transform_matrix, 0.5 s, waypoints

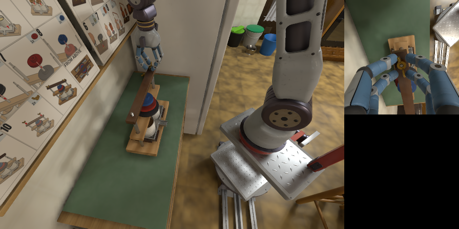R 524 -447 294, 0 0 -100, -67 74 0, 14, tips 18 -15 147, 18 15 147, -18 15 147, -18 -15 147. Base. Camera 742 97 688, -31 -53 -79, -86 51 0
matrix: -0.739 -0.674 0.003 0.524 -0.674 0.739 0.002 -0.447 -0.004 -0.001 -1.000 0.294; gripper: 0.014; thumb: 0.018 -0.015 0.147; index: 0.018 0.015 0.147; middle: -0.018 0.015 0.147; ring: -0.018 -0.015 0.147
base: 0.000 0.000 0.000

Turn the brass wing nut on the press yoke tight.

matrix: -0.360 -0.933 0.001 0.524 -0.933 0.360 0.003 -0.447 -0.004 0.000 -1.000 0.309; gripper: 0.013; thumb: 0.018 -0.014 0.146; index: 0.018 0.014 0.147; middle: -0.018 0.015 0.146
